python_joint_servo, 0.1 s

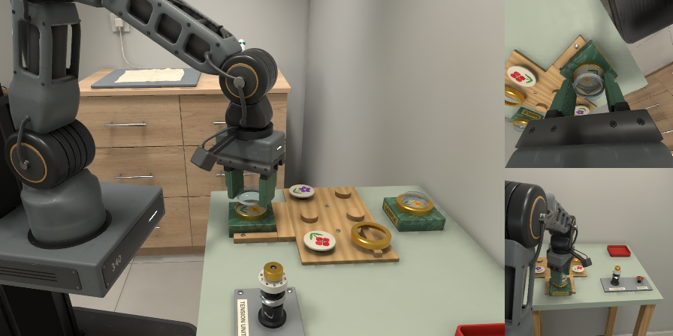R joints 6 8 113 0 58 102, 446 -42 64, 1 1 -100, -95 31 0, 47. Torso joints 347. Base. Camera 542 -566 356, -16 89 -42, 98 17 0
arm.servo_j([0.112, 0.144, 1.972, 0.008, 1.020, 1.772])
arm.gripper.move(0.047)
torso.move(0.347)
base.move(0.000, 0.000, 0.000)

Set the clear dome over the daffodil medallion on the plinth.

arm.servo_j([0.115, 0.156, 1.985, 0.009, 0.994, 1.769])
arm.gripper.move(0.044)
